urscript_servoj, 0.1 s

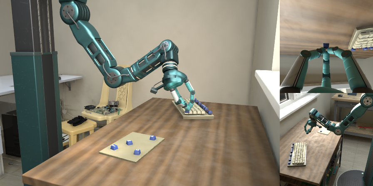R joints 14 29 96 -33 -109 -75, 582 -166 89, 51 -2 -86, 50 82 27, 1, tips 0 -11 153, 10 6 152, -3 2 150. Torso joints 590. Base. Camera 477 -1101 319, -9 98 -19, 100 9 0
servoj([0.2385, 0.5123, 1.6753, -0.5740, -1.8968, -1.3092])
rq_move(253)
set_thumb([0.000, -0.011, 0.153])
set_index([0.010, 0.006, 0.152])
set_middle([-0.003, 0.002, 0.150])
set_torso([0.590])
set_base([0.000, 0.000, 0.0000])

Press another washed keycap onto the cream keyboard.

servoj([0.1243, 0.5594, 1.5744, -0.5733, -1.8591, -1.2254])
rq_move(255)
set_thumb([0.000, -0.002, 0.148])
set_index([0.000, 0.000, 0.146])
set_middle([0.004, -0.002, 0.146])
set_base([0.000, 0.000, 0.0003])
